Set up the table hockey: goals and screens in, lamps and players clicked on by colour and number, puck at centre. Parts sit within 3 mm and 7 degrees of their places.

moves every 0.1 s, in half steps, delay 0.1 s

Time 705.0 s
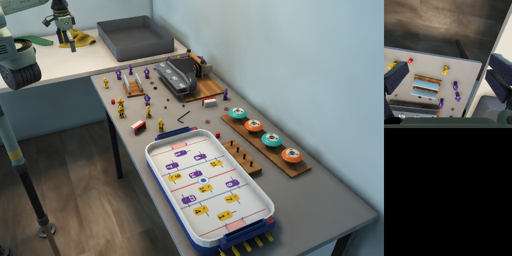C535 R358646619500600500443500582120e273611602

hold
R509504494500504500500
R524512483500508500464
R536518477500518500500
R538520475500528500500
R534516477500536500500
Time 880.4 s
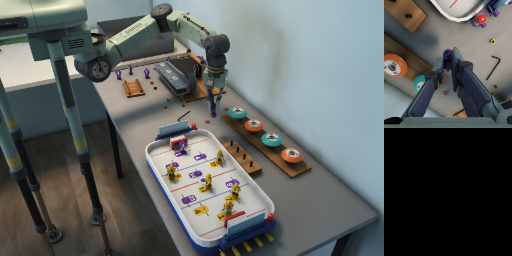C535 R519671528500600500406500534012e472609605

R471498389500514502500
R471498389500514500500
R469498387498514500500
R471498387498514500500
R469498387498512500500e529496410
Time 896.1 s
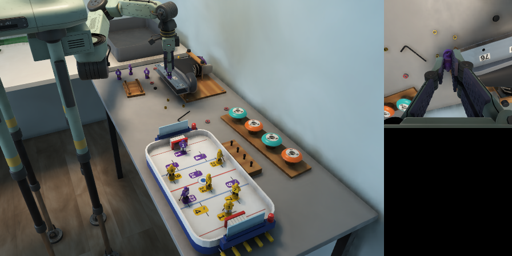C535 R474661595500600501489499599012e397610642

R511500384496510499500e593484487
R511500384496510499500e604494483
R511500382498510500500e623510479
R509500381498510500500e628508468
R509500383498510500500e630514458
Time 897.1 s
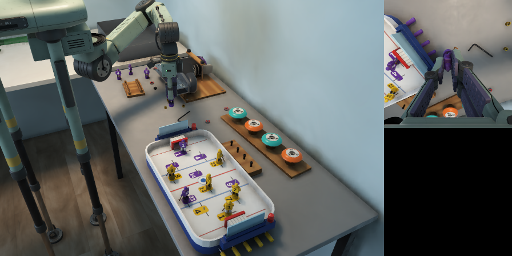C535 R478661534500600500508500600012e455607621

R511498384498510500500e593514399
R510502386498510500500
R510504386500510500500
R510508386498510498500
R510520388498510498500
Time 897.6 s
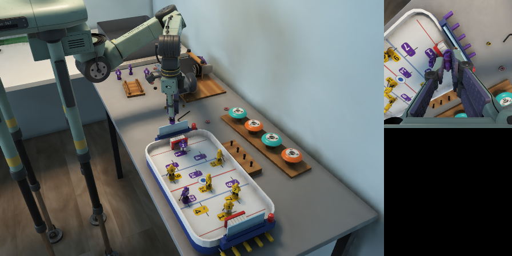C535 R481661501500600501517499598012e480607588

R510538396498510500500e536510399
R510554406498508500500e529518410
R506564432e522524437
R505570456
R504558480498502500500
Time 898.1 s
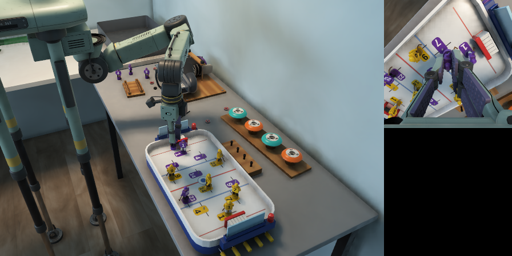C535 R482673478500600501524499597012e487612567

R503540495
R502520500
hold
hold
hold
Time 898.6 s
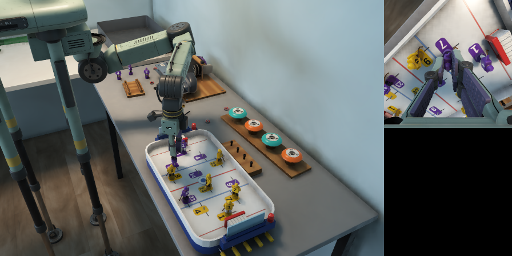C535 R483680477500600500525500597012e488615567

hold
hold
R500498500
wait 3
R502504500
R502508498
R502510498
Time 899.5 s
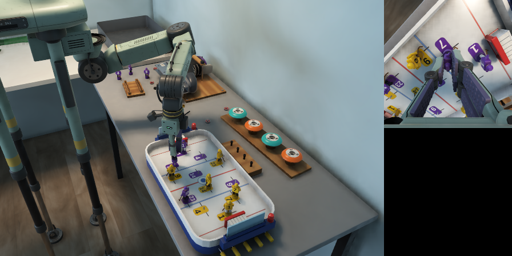C535 R483681477500600500525500597012e488615567

R500512498
R500512500
R500512500
R500512500
R500512500
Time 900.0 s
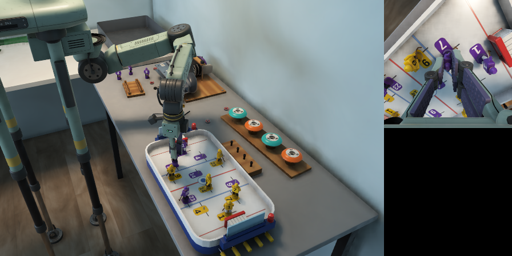C535 R483684476500600500525500597012e488617566

R500510500
R500510500
R500514500
R500516500
R500518500
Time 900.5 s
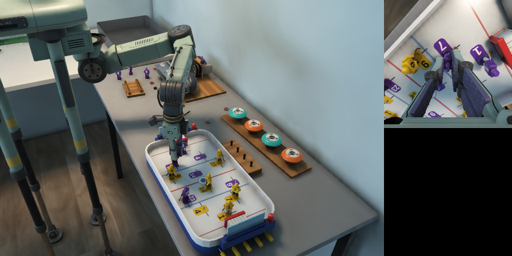C535 R483685476500600499525501597012e489618567

R500500500
hold
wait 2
R500498498
hold
R500498498500500500514
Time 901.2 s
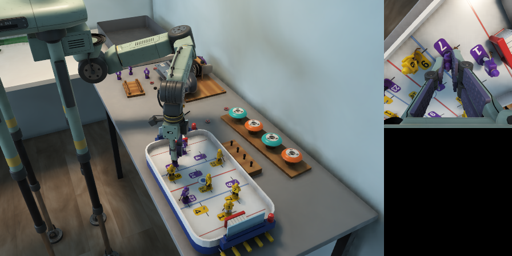C535 R483685476500600500525500597012e489618567

R498496500
hold
R500500500
R502498500
R500482500
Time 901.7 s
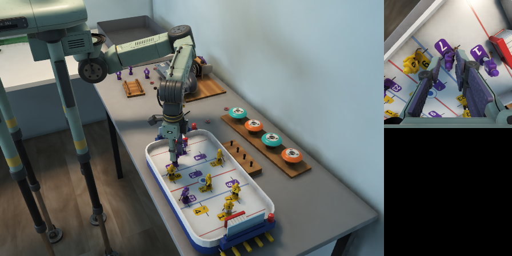C535 R483684476500600500525500597026e489618567

R500460502
R499440512
R502430529500502498508e486462528
R502440560500504500500e480468557
R503460589502506500500e475484587
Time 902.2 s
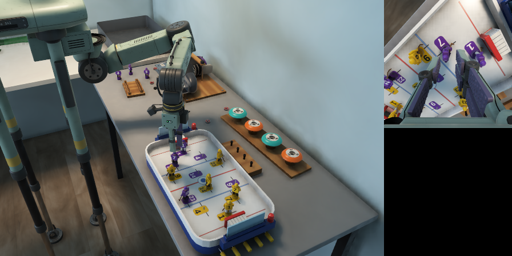C535 R483672480501600499525500597028e486611573

R504486607502508500500e472504602
R500502613502512500500e464510611
R498508616500512500500
R496510614500512502500
R494512615502512502500
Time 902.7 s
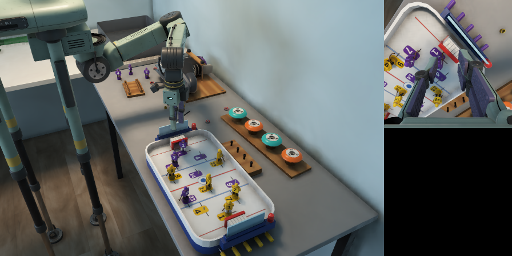C535 R483669505501600499533500594034e479613595

R492510615502514500500e434526600
R488510614502514500500e424526598
R486510614502512500500e417530593
R484512613502512500500e410534587
R482510613502512500500
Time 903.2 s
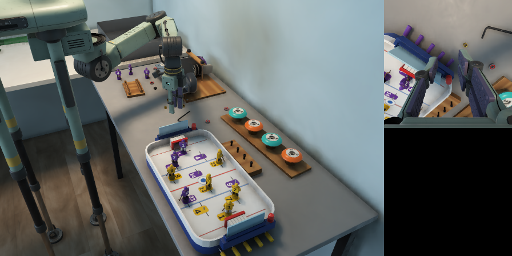C535 R481672537501600499544500590034e455623627

R478510612502512502500e395534572
R478510614502512500500e376508565
R474510613502512500500e367502555
R470508610502512500500e372514542
R468510610502512500500e365504530
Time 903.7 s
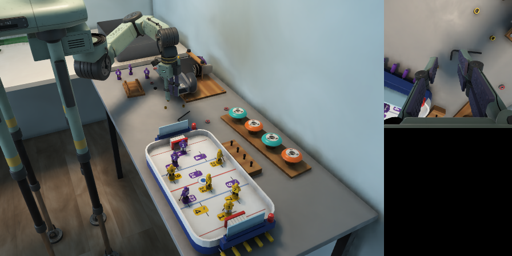C535 R476674564501600499553500585034e430627641

R467510605502512500500e367502521
R463508605502512500500e373512510
R461508606500512500500e371502499
R459510608502512500500e373500489
R457510605502512500500e389514484
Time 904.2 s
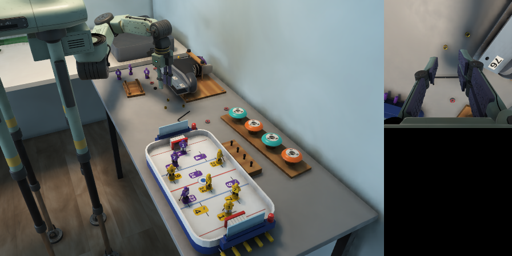C535 R467676592501600499562500579034e395630646

R453510603502514502500e396510478
R452510602502514500500e398492470
R448508601502512500500e407496466
R446508599502512500500e419514468
R445510597502512500500e431524469
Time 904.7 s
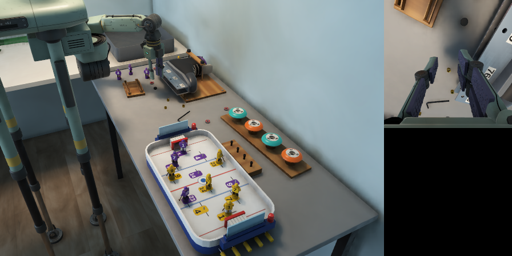C535 R454679619501600500570500571034e367631639

R442510598500512500500e438516466
R438510597500512500500e439488462
R437510595502514500500e446480464
R435508594502514500500e454492468
R431510592502512500500e463512474
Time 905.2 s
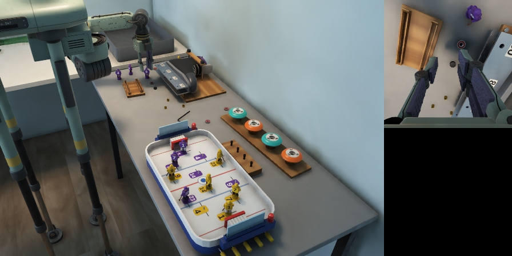C535 R439681644501600499578500563034e350632630

R432510590502512500500e468514477
R430510587502512500500e472510478
R437508576502508500500
R445506566502506500500
R457504548
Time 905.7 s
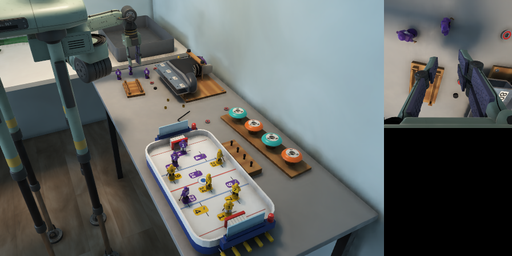C535 R420684668501600500584499555034e342636624

R471504531
R486502516
hold
hold
hold
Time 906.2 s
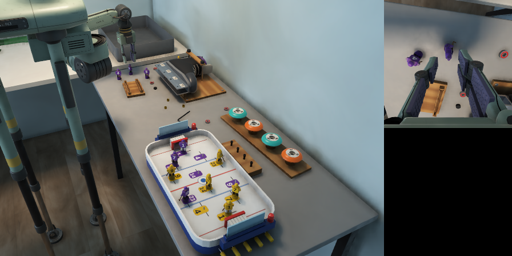C535 R415685674501600500584499554034e341637623

hold
R500516502500496500500
R499530504500494502500e502508502
R499540504e500512500
R502538502500498500500e498514500
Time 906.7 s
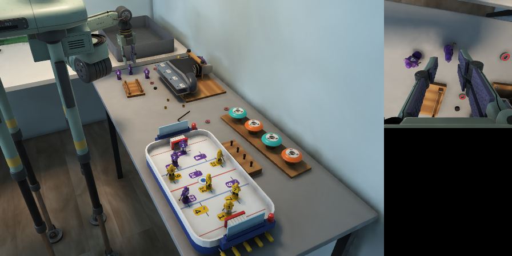C535 R415688675500600500583500556034e341638623

R500532500
R500516500
hold
R500502500
R500500500500500500466
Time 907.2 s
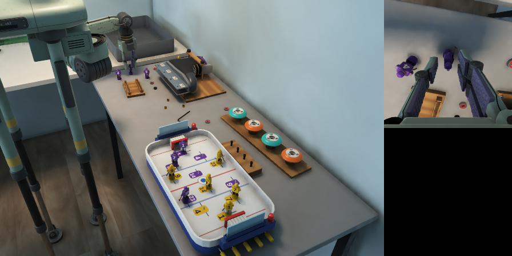C535 R415694675500600500583500556034e341640623

hold
hold
hold
hold
hold
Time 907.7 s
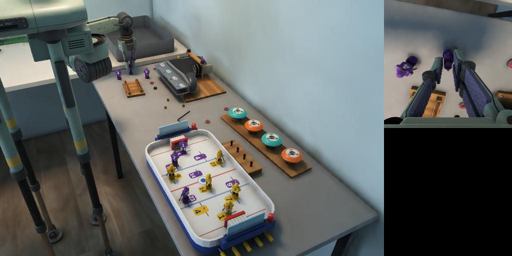C535 R415694675500600500583500556013e341641623

hold
hold
R500496500
R500478500
R502456498
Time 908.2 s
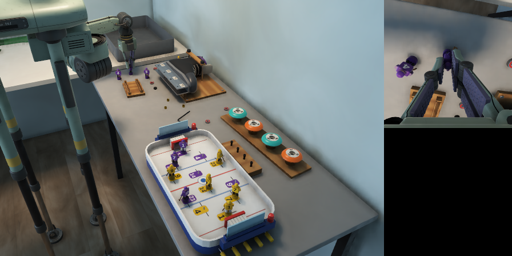C535 R415694675500600500583500556012e341640623

R508428490
R519410479e505450503
R533410460e511438504
R547418443e514420501
R557440426e516430501
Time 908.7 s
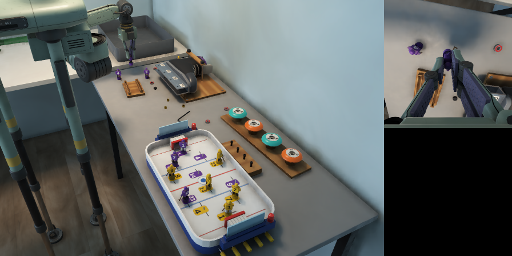C535 R418676670500600501583499556012e342630624

R563456415e521450507
R566478410e524472513
R569488406e531478519
R570494404e536480522
R568496404e542478523
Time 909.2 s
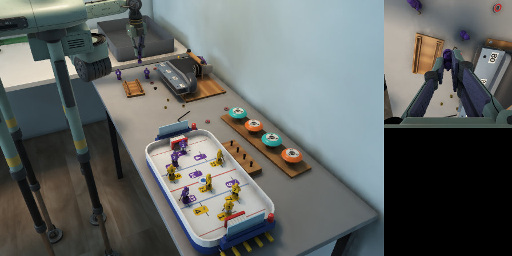C535 R434666649500600501583500556012e348618626

R564498403e548476525
R565498399e555480528
R562498401e564490534
R563498399e575484532
R561496398e580474527
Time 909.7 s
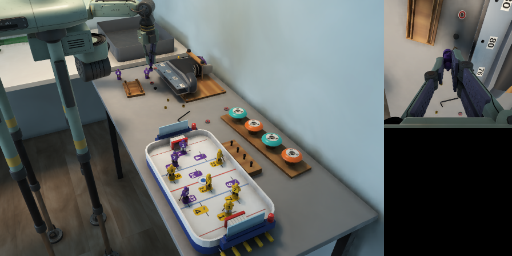C535 R452665621500600501583500556012e365611634

R559496396e588464521
R557496396e597476523
R554498399e609502527
R553498397e619510526
R553498395e631512518
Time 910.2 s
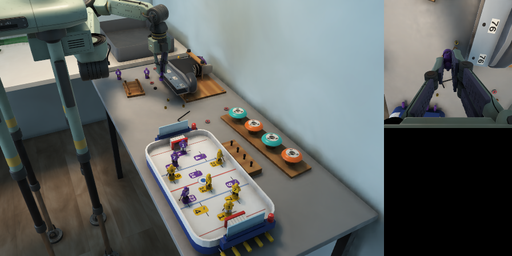C535 R465664597500600501583500556012e385606639

R551496396e632506504
R549496396e629494489
R548496392e637502480
R543498393e629498468
R541498392e627504460
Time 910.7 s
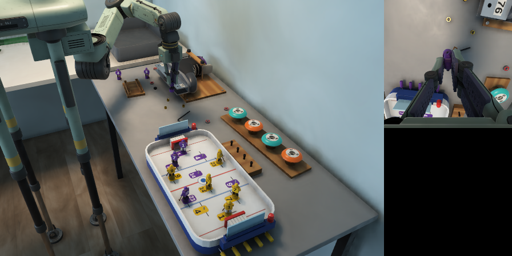C535 R478663569500600501583500556012e420606638

R541496392e626506447
R540496390e620504438
R538498391e615514431
R534496391e606510425
R534498389e594498414
